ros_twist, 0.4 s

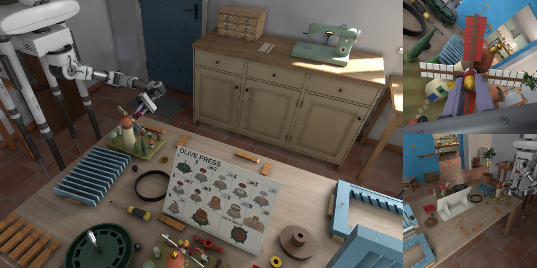R 624 45 169, 0 -98 -22, -46 -19 87, 17. Base. Camera 1405 -787 972, -33 69 -64, 89 45 2

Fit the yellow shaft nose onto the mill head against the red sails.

twist: {linear: {x: 0.000, y: -0.001, z: -0.002}, angular: {x: 0.03, y: 0.41, z: 0.09}}
gripper: {position: 0.015}
cmd_vel: {linear: {x: 0.000, y: 0.000}, angular: {z: 0.000}}
